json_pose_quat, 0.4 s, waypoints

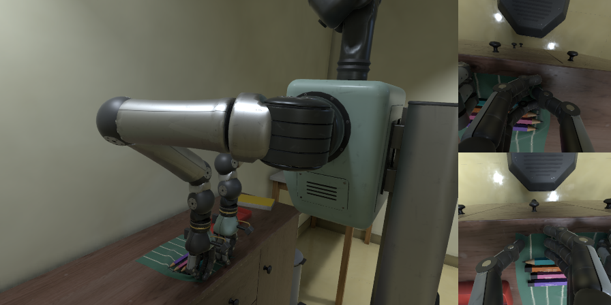R 395 -69 820, 0 1 -100, -6 100 1, 31, tips 0 -25 145, 23 24 146, 0 23 146, -23 23 146. L 398 66 819, 1 -1 -100, -6 100 -1, 0, tips 0 4 142, 23 1 143, 0 -12 147, -23 2 142. Base. Camera -110 682 1359, 55 -81 -21, -82 -57 5
{"right": {"position": [0.395, -0.069, 0.820], "rotation": [0.002, 0.032, -0.999, -0.004], "gripper": 0.031, "thumb": [0.000, -0.025, 0.145], "index": [0.023, 0.024, 0.146], "middle": [0.000, 0.023, 0.146], "ring": [-0.023, 0.023, 0.146]}, "left": {"position": [0.398, 0.066, 0.819], "rotation": [0.005, -0.029, 1.000, -0.005], "gripper": 0.000, "thumb": [0.000, 0.004, 0.142], "index": [0.023, 0.001, 0.143], "middle": [0.000, -0.012, 0.147], "ring": [-0.023, 0.002, 0.142]}, "base": [0.000, 0.000, 0.000]}

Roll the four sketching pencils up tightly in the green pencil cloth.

{"right": {"position": [0.396, -0.068, 0.817], "rotation": [0.006, 0.032, -0.999, -0.007], "thumb": [0.000, -0.025, 0.144], "index": [0.023, 0.023, 0.146], "middle": [0.000, 0.023, 0.147]}, "left": {"position": [0.398, 0.066, 0.817], "rotation": [0.004, -0.030, 1.000, -0.003], "thumb": [0.000, -0.008, 0.136], "index": [0.023, 0.002, 0.143], "middle": [0.000, 0.002, 0.142]}}
